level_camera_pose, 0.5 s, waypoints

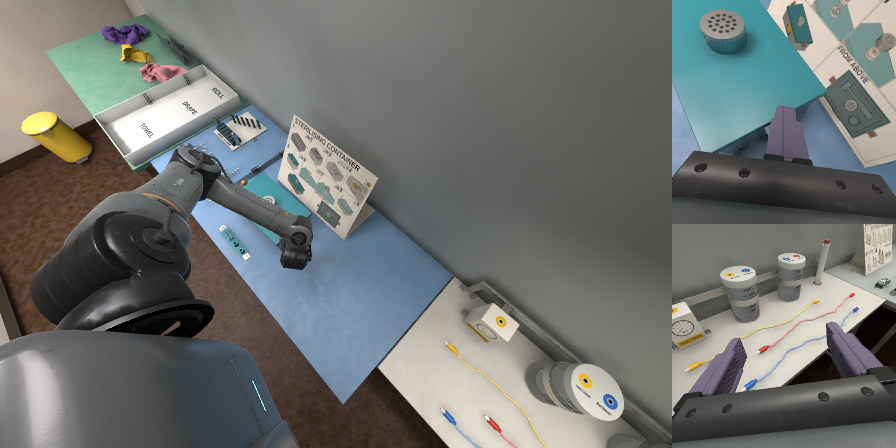R 275 648 -270, 94 35 4, 12 -21 -97, 94. L -143 812 391, -12 65 75, 99 1 15, 0. Base. Head 57 64. Camera 927, 0 89 45, 100 0 0
R569662183594535504512479403094 L464703348488565575599501515000 B500500500 E500500

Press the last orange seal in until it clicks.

R569662182594535504512479403094 L464705346488567573599501515000
